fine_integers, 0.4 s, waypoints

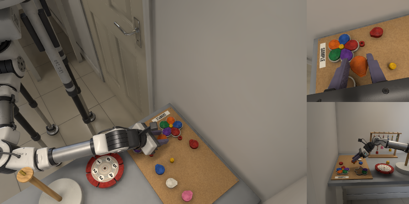R 666 461 80, -13 73 -67, 98 18 1, 35. Base. Camera 1039 288 867, -55 21 -81, 38 92 -2
66604,46079,7970,-15388,-18565,-7020,3522,0,0,0

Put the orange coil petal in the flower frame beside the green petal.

62012,42369,6749,-10209,-21125,-4587,3055,2,-3,0
